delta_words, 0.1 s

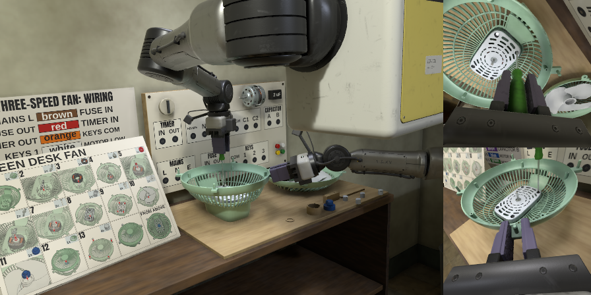R 136 298 1028, -95 26 19, 20 0 98, 16. L -15 234 1121, 0 100 0, 41 0 91, 22. Base. Camera 431, -1 20 98, 100 6 0

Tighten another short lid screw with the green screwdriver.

R right 0 tipaway 0 close 7 L right 0 ccw 31 close 8
